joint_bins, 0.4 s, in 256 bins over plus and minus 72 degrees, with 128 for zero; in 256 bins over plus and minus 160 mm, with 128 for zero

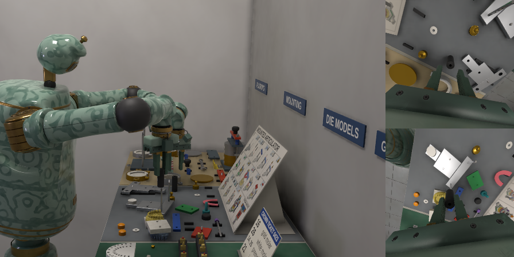R joints 113 22 -98 104 -109 101 -75, 445 -50 1006, 0 0 -100, 82 57 0, 21. L joints 104 43 -100 102 -118 100 -45, 499 205 948, 0 0 -100, -96 -29 0, 35. Torso joints 294. Base. Camera 441 -1476 1426, 7 98 -19, 100 -7 3

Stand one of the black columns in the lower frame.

126 128 128 128 127 126 129 25 128 128 128 128 128 128 128 82 128 128 128 128
